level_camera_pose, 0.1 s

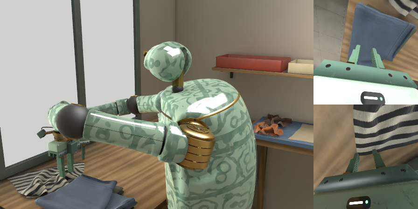R -388 650 1508, -2 100 2, -92 -1 -39, 40. L -322 518 1084, 0 100 0, 45 0 89, 33. Base. Camera 685, 0 25 97, 100 1 0
R403663627498600502408499461040 L419629521500600500545500589033 B500500500

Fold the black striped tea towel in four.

R404665627499600499405499470040
